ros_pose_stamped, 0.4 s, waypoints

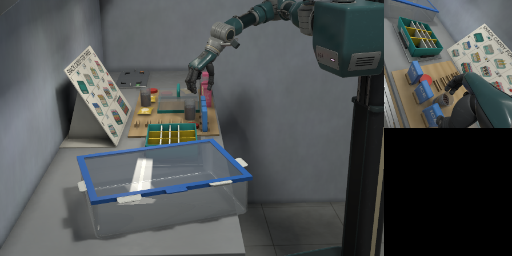R 417 -330 127, 2 1 -100, 95 30 2, 54, tips 15 13 124, 23 81 125, 7 81 125, -10 40 66, -22 39 60. Base. Camera 976 1500 644, -26 -91 -33, -96 28 -2
pose: {position: {x: 0.4175, y: -0.3295, z: 0.1272}, orientation: {x: 0.592, y: 0.806, z: 0.008, w: 0.007}}
gripper: {position: 0.0536}
thumb: {thumb_x: 0.0147, thumb_y: 0.0126, thumb_z: 0.1240}
index: {index_x: 0.0235, index_y: 0.0811, index_z: 0.1253}
middle: {middle_x: 0.0068, middle_y: 0.0812, middle_z: 0.1249}
ring: {ring_x: -0.0096, ring_y: 0.0399, ring_z: 0.0659}
little: {little_x: -0.0216, little_y: 0.0387, little_z: 0.0597}
base: {forward: 0.0000, left: 0.0000, turn_left: 0.000}

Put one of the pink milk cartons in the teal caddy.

pose: {position: {x: 0.3522, y: -0.4708, z: 0.1253}, orientation: {x: 0.758, y: 0.652, z: 0.001, w: -0.002}}
gripper: {position: 0.0538}
thumb: {thumb_x: 0.0147, thumb_y: 0.0125, thumb_z: 0.1240}
index: {index_x: 0.0235, index_y: 0.0813, index_z: 0.1253}
middle: {middle_x: 0.0068, middle_y: 0.0813, middle_z: 0.1249}
ring: {ring_x: -0.0097, ring_y: 0.0403, ring_z: 0.0661}
little: {little_x: -0.0214, little_y: 0.0386, little_z: 0.0597}
